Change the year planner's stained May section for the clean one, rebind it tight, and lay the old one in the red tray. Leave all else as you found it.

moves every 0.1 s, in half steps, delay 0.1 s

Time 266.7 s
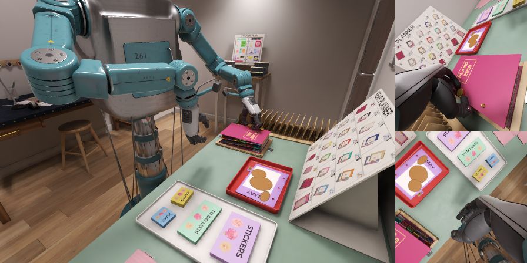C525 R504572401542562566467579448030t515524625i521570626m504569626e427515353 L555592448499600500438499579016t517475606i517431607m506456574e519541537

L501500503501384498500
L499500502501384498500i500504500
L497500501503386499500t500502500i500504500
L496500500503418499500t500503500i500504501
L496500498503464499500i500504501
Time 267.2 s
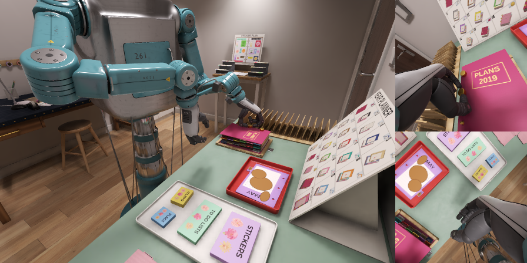C525 R504572401542562566467579448030t515524625i521570626m504569626e427515353 L555592449499600498400499499011t517472606i518437607m506456574e500556517

L499502502504492500500i500505500
L499502502t500499500i500501499
L498500499t501496499i501503498m500500499
L498500499500500500500t501493498i501505497m500500497
Lt501491497i502508496
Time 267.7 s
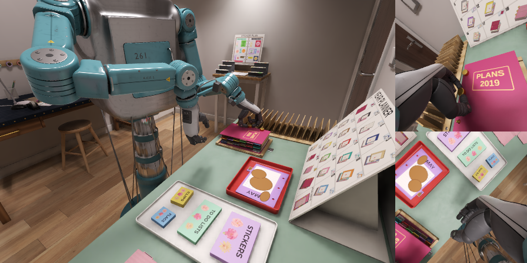C525 R504572401542562566467579448030t515524625i521570626m504569626e427515353 L555592449500600500400500491007t518470606i518440607m507456573e498557511

L500500500500518500500m500500497
L500500500500560500500t500492497i501510496m500500497
L501500498500596500500i501510496m500500497e555462603
L501500498500612500500t500493497m500500497
L501502498500616500500m500500497
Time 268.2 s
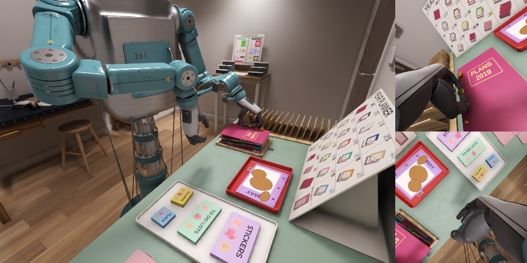C525 R504572402542562566467579448030t515524625i521570626m504569626e427515353 L555592449500600501412500548005t518468606i518441608m507456568e508550529

L499502497499616502500
L499502497499612502500m500500497
L499502497499606502500
L499502497499602502500e590420492
L501502498499596502500m500499498e574440469
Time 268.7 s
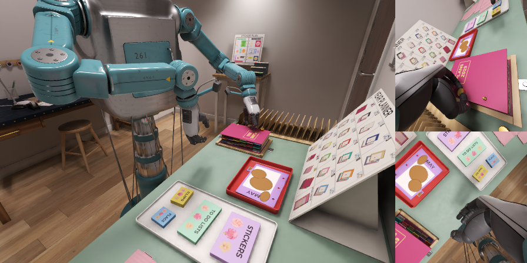C525 R504572402542562566467579448030t515524625i521570626m504569626e427515353 L555592448500600501493499600005t518468606i518441608m507456564e533527538

L503502499499594502500
L502502496500600500500
L500502496500608500500
L500500496499614502500
L500500496499616502500
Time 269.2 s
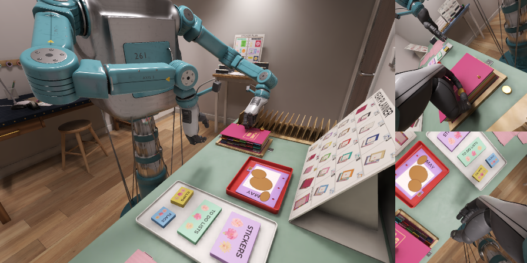C525 R504572402542562566467579448030t515524625i521570626m504569626e427515353 L555592448500600500576500565005t519468606i518441608m507455562e542526521

L498500495500616500500
L497500496501616498500t499493497
L500500496500584500500t499497498i501505497
L500500496t500500499i500500501
L500500496501478498500t500501500i500499500
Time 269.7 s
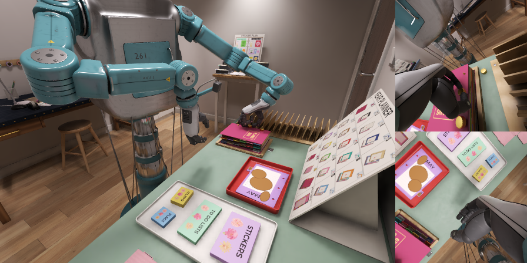C525 R504572401542562566467579448030t515524625i521570626m504569626e427515353 L555592448499600499600501492006t520468606i518440609m507455562e545525500

L502502496503426499500t500502500i500499500e497504558
L501502498502396501500t499503500i500498499
L502500501500388500500t499504501i499497499
L502500501500388500500t498508501i499492499m500501505
L504498502497386501500t498505500i499494500m500501506
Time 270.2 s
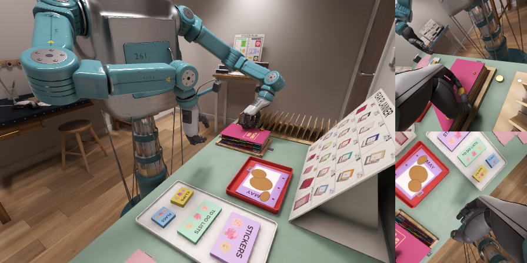C525 R504572401542562566467579448030t515524625i521570626m504569626e427515353 L555592448500600501572499570014t519474607i517435608m507455564e542526522

L504500502498390499500t499501499m500500506
L501500503500396500500i500499500m500500506
L497500501497400501500m500500505e453518553
L496498498497400501500m500501504e423560537
L499500502498396499500t500497500i501504500e408580517
